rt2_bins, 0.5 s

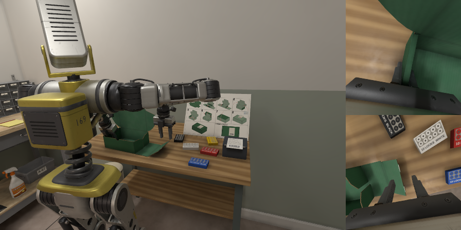R 359 -242 99, 8 -2 -100, -23 -97 0, 45. L 447 133 22, 40 -9 -91, -22 -98 0, 9. Base. Camera -550 -502 519, 93 22 -30, 22 -98 -5

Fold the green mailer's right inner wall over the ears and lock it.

0 128 109 79 131 142 128 151 128 128 128 128 128 128 239 128 128 128
